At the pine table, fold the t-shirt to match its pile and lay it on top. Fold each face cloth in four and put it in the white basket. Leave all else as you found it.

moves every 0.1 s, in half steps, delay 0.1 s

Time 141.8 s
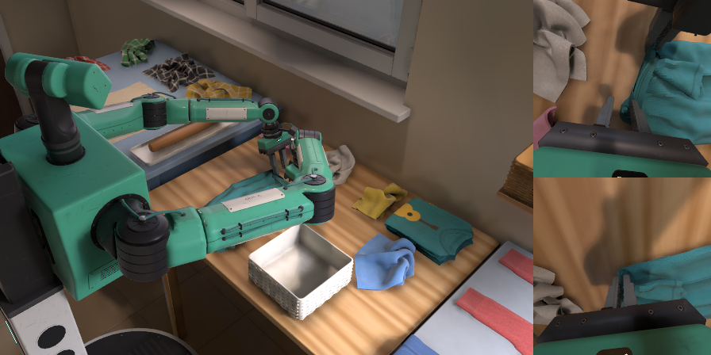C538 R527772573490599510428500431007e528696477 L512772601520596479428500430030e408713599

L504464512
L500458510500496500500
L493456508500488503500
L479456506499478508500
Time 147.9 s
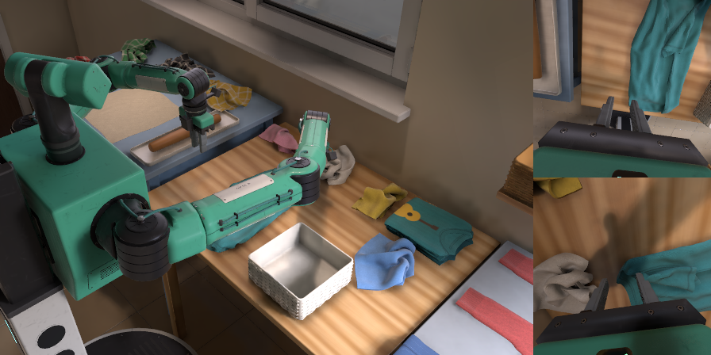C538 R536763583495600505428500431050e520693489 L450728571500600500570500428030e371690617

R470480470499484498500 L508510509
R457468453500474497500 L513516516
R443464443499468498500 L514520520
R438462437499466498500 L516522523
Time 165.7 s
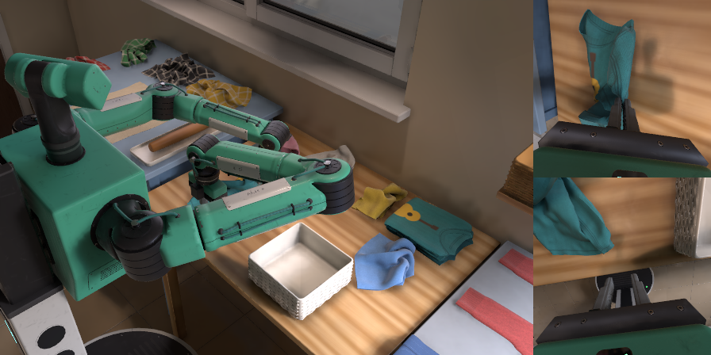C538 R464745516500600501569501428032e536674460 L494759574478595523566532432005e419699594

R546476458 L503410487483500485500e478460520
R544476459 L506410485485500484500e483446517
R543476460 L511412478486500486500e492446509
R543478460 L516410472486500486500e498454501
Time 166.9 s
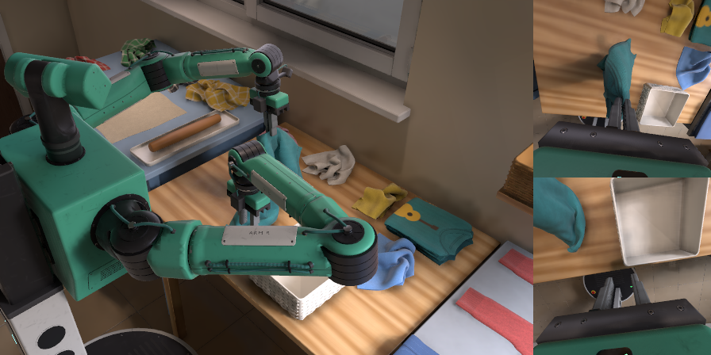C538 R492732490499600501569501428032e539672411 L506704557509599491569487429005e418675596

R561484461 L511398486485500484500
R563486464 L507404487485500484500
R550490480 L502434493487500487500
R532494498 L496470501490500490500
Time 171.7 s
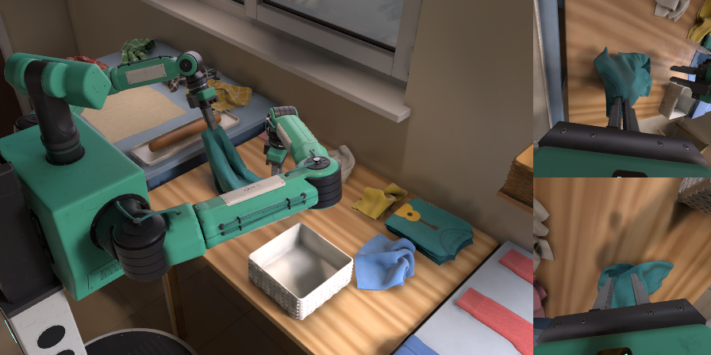C538 R509751568492600504465501406032e530682475 L457731601532589468562454436005e349703617

R493532555506538511500 L490498500495500497500
R490534554508538509500 L492498499
R490534552506536508500e473524537 L493498501497500497500
R492526540505530506500e477518532 L493498501
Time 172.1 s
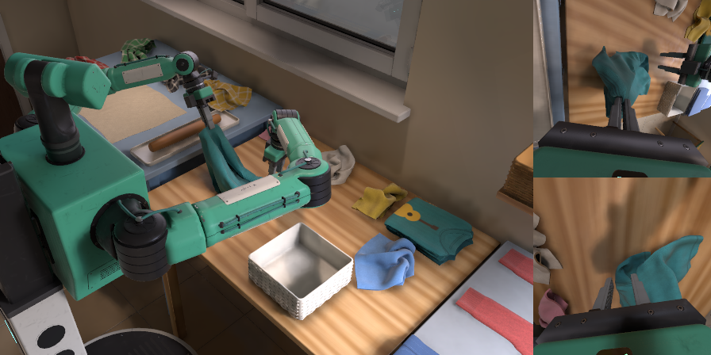C538 R508759580487599511440501420032e525689483 L455731602534588465561452438005e346703616

R494518528504522505500 L494496499497500497500
R497510513503512503500 L497496497
hold
hold
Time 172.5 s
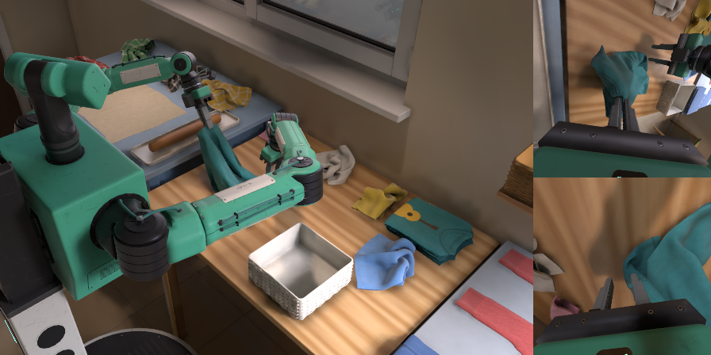C538 R507763587486598515428500431032e522692487 L454731603535586464560450438005e344704616

hold
hold
hold
L501498494
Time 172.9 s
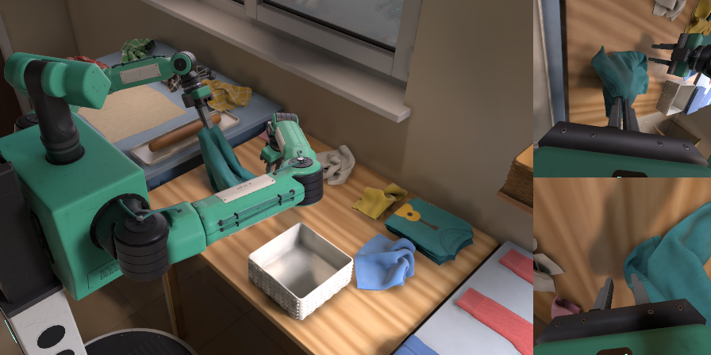C538 R507763587486598515428500431032e522692487 L454731603535586464560450438005e344704616

hold
hold
hold
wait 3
R499498498500500500496
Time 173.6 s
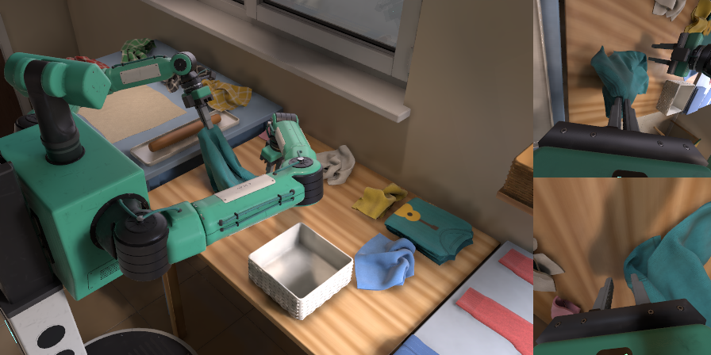C538 R507763587486598515428500431032e522692487 L454731602535586464560450438005e344704616

R494502499497500500500
R489506499496500498500
R482510500495500497500
R476510499492500496500
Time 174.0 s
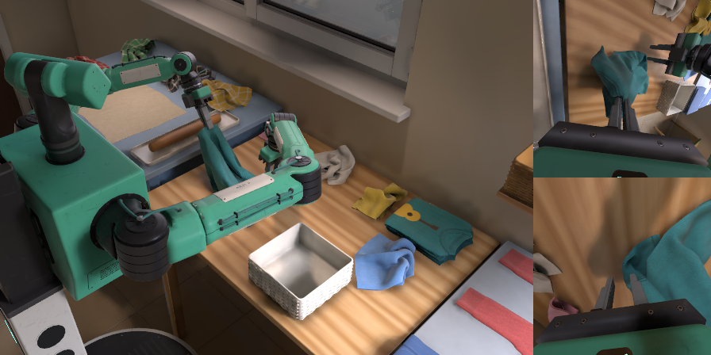C538 R505764587486598513428499431028e521692489 L454731602535586464560450438005e344704616

R474512500489500496500
R474512500491500495500
R477512500493500498500
R486508499496500498500
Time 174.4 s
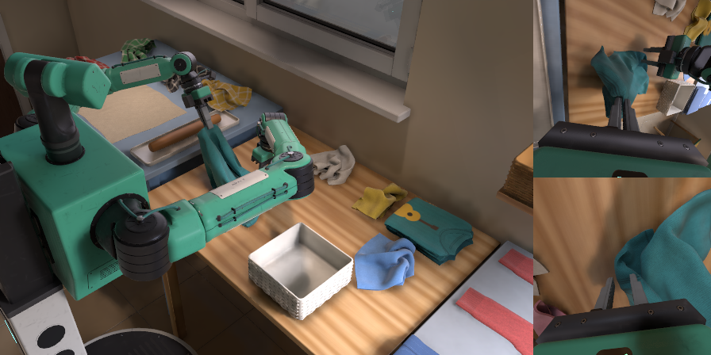C538 R500767588489599506428497431028e517692494 L454731602535586464560450438005e344704616

R493502498
hold
R499498498500500500500
hold
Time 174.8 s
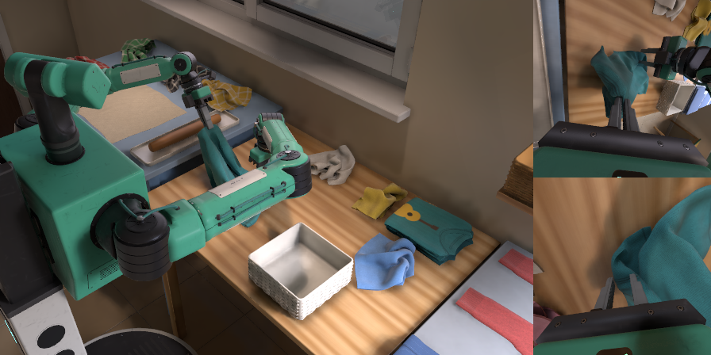C538 R499768588490599505428496431028e516693495 L454731602535586464560450438005e345704616

hold
R499504496
R499510496
R500516497
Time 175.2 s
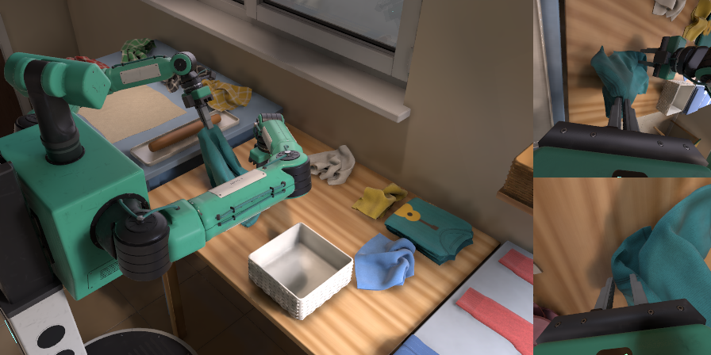C538 R499769588490599505428496431028e515693495 L454731602535586464560450438005e344704616

R499522498
R499526498
R500524497
R500520497
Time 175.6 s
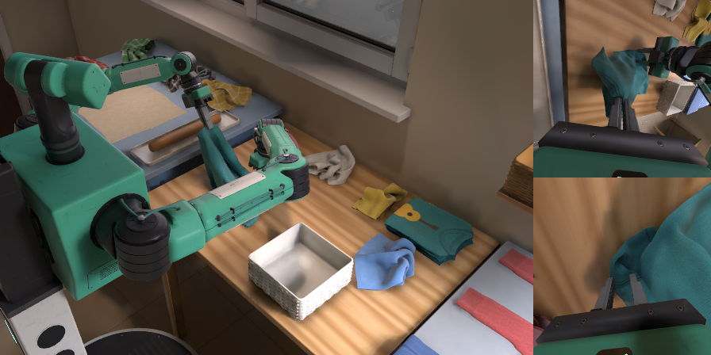C538 R499774588490599505428496431028e515696496 L454731602535586464560450438005e344704616

R500514497
hold
hold
L502498499
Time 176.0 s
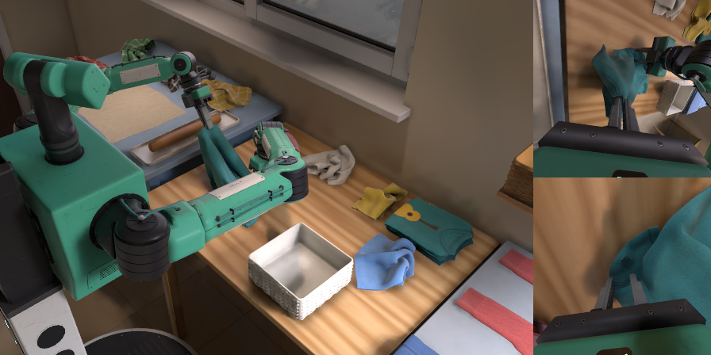C538 R499776588490599505428496431028e514697496 L454731602535586464560450438005e344704616

hold
hold
hold
hold
R500504497500500500490
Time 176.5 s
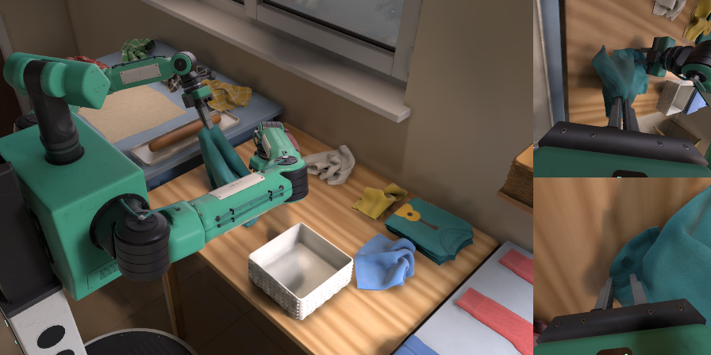C538 R499776588490599505428496431029e514697496 L454731602535586464560450438005e345704616

R500504497500500500490
R500504497500500500490
R502506496502500499491
R502506496502500499491
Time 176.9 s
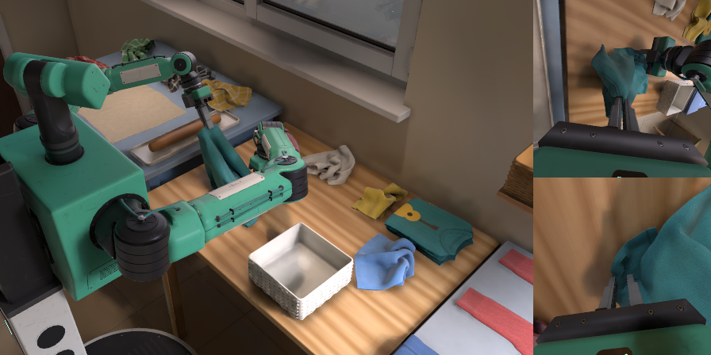C538 R499776588489599504428495431019e514697496 L454731602535586464560450438005e345704616

R502504496500500500491
R503506497500500500495
R502506499500500500495
R500506497
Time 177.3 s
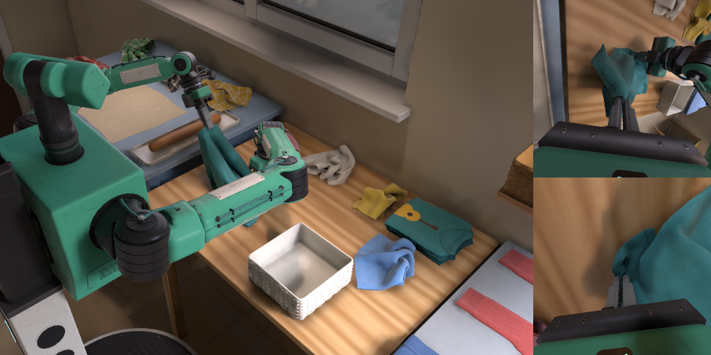C538 R499776588489599505428495431005e514697496 L454731602535586464560450438005e345704616

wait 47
R501490494502500499500 L499498498
R501474492503500500500 L496500498
R502450490507500502500 L492500499
R501432489508500504500 L490498500
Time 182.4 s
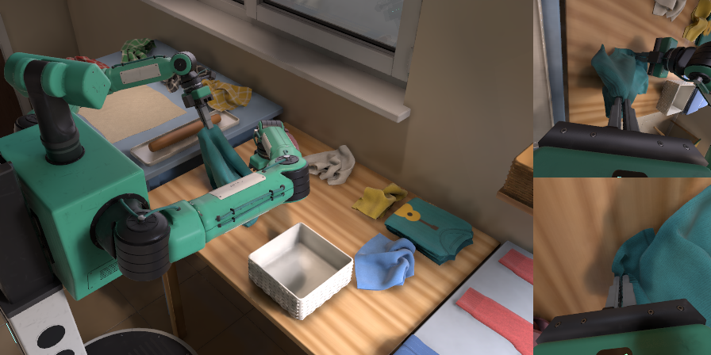C538 R499774588489599505428496431004e515696495 L454731603535586464560450438005e344704616

R503422487508500504500 L490498500
R500424487507500505500 L490500500
R501424489507500505500 L488502502
R503426487505500503500 L488502502
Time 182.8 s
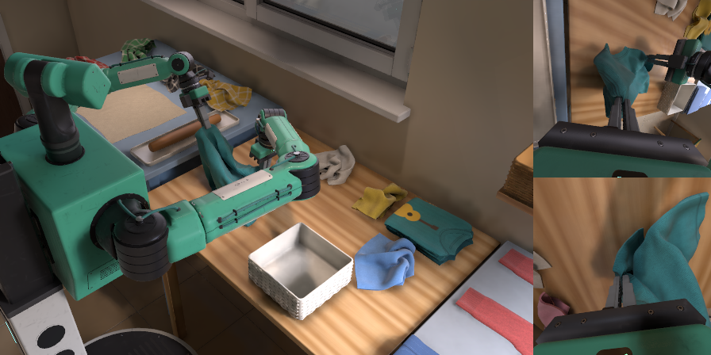C538 R499759586487599511428498431004e521688489 L452731603535586464560450438005e342704616

R501424489507500502500 L490500500
R500428487508500504500 L492500499
R500440490 L492500499
R501456492503500503500
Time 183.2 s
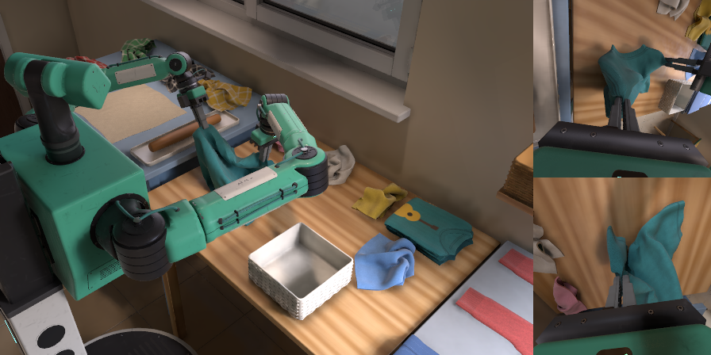C538 R499744584485598516428500431004e525681484 L450732604535586464560450438005e340704616

R501476494 L496498498
hold
hold
L500498497
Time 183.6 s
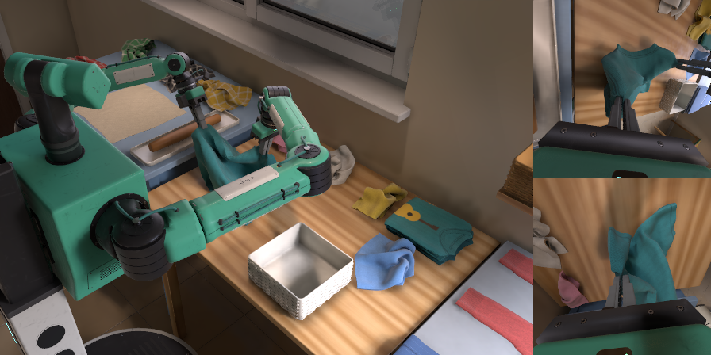C538 R499738583483597517428500431004e526679482 L449732604535586464560450438005e339704615

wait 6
R497488497503500500500 L492494499501500502526
R497476497 L483488501505500503500
R499460496503500503500 L470482501507500505500
R498450494503500503500 L458478498508500507500
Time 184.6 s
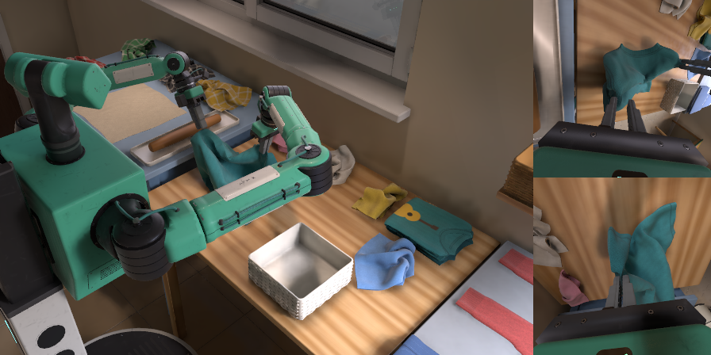C538 R499736583483597518428500431004e526678482 L447731605534587465561451437030e338703615

R498440494504500502500e501474494 L448476493508500509500
R493432495505500503500e499468496 L442474488512500511500
R490420498505500506500 L430472480513502513500
R486414501505500506500 L418472469515500516500
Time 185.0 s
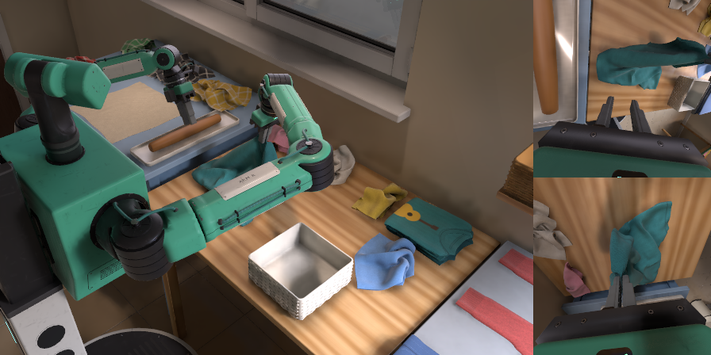C538 R498725583481596521428501431004e526673480 L437727604529591471564459435031e331699615

R479406506508500507500 L412472461515500516500
R476404509508500507500 L411472457515500516500
R473406511506500508500 L421474456515502516500e459472487
R469410515505500506500 L436476456515500516500
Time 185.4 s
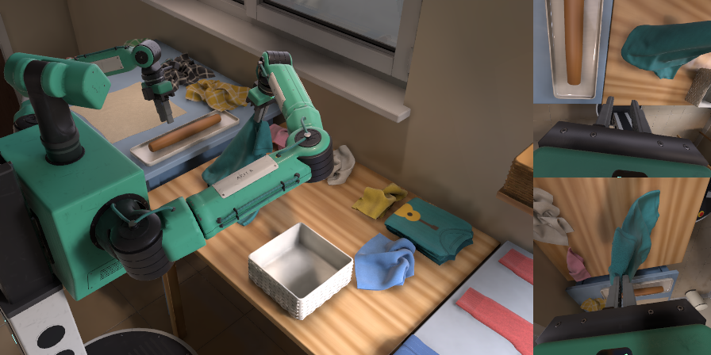C538 R495706584477594525428500431004e525666479 L420721597519596482567474431031e320694612

R462410526507500505500 L450476458513500516500
R452410536508500507500 L458478462511500514500
R442414542506500508500 L464480465510500512500
R438418545508500507500 L468482467510500512500
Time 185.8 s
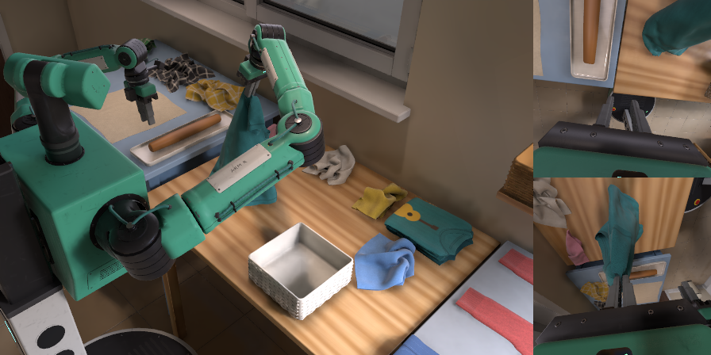C538 R487687590472592529428500431004e519658485 L408716589509599492569488429031e316689610

R452438536508500507500 L477484475512500511500
R469462522507500505500 L486488483510500510500
R497504503 L494494489
R519542485499500498500 L499498493503502503500
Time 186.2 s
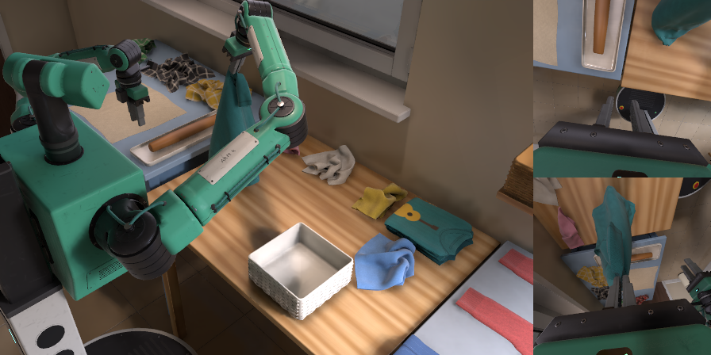C538 R476674598468589533428500431004e511653492 L403713584502600499570498429031e319688611

R534568469497502497500
R539572463497500497500e539530468 L503498495
R541570462496500495500 L508500494
R540564460496500495500 L511502491
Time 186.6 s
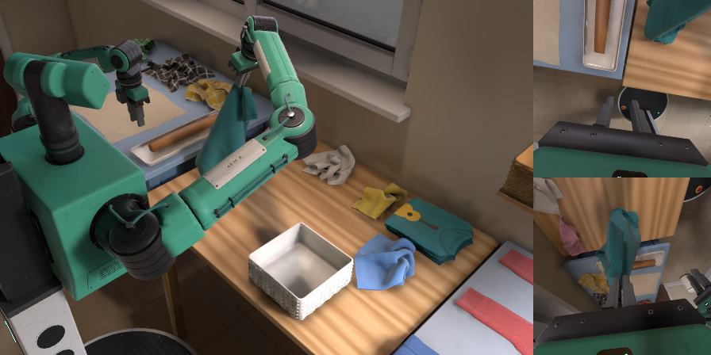C538 R482686593470590532428500431004e518658487 L403713584500600500569500428031e320688612

R540560457495500497500 L518504491
R542558456496500498500 L526506487
R544556456497500497500 L531508485
R545556453496500495500 L534508485e540492511
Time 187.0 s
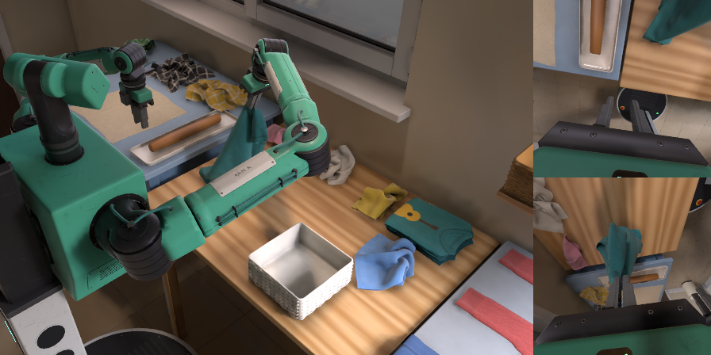C538 R491700585472592529428500431004e525664480 L407715582500600500569500428031e325689613

R545554453496500495500 L536508484e537482511
R542554453496500495500 L536508484500500500500
R543554455495500497500 L537510485
R544552456495500497500 L537510488
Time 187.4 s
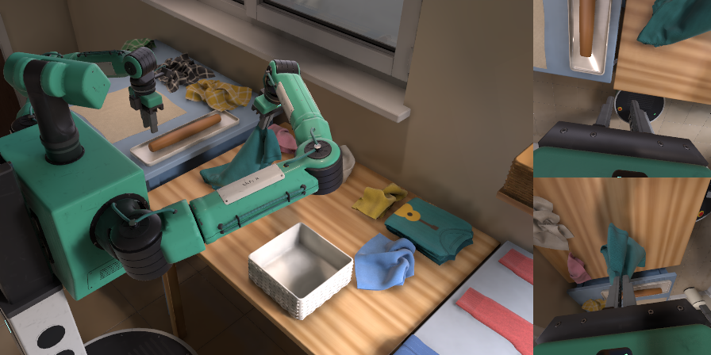C538 R500712576475593527428500431004e531670471 L414717579500600500569500428031e333687616

R544552456495500497500 L537510488
R542550456496500495500 L537510488
R542550456495500494500 L538512490
R543550458495500494500 L539514491
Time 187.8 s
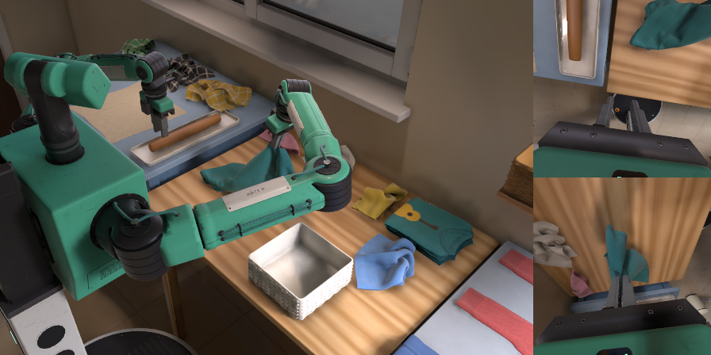C538 R509723568478595523428500431004e535675463 L422719577500600500569500428031e342688617

R544550459496500495500 L541514493e539492504
R546550458495500497500 L545514495e541482503
R544550456493500495500 L546514496e542488502
R546548458495500494500 L547516495
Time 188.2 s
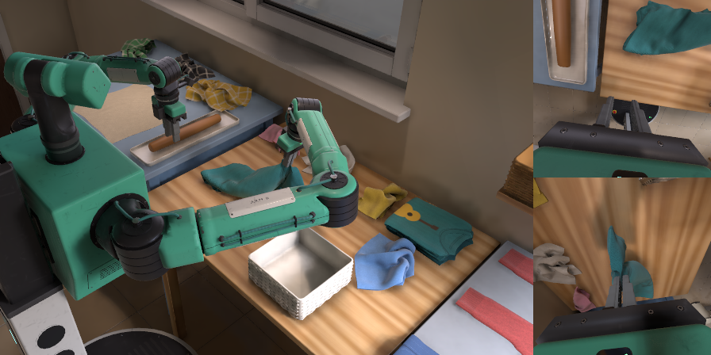C538 R518734559481596520428500431004e538679456 L431723576500600500569500428031e351687618

R544546459496500495500 L549516497
R541544459496500495500e507516477 L546518496
R535536467496500495500e505510483 L539514497
R524524475e502506490 L529510497
